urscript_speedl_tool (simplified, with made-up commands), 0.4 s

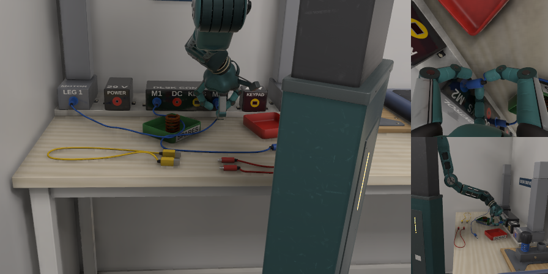R 50 382 1121, -3 94 35, -80 18 -57, 28, tips 0 -24 138, 17 10 133, -20 12 137. Base. Camera 1189, 2 38 93, 100 -4 0

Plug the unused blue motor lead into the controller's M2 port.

speedl(in_tool([0.000, 0.000, 0.000, 0.00, 0.00, 0.00]), a=5)
rq_move(193)
set_thumb([0.000, 0.005, -0.004])
set_index([0.008, 0.005, 0.003])
set_middle([0.006, -0.005, -0.001])
set_base([0.000, 0.000, 0.000])
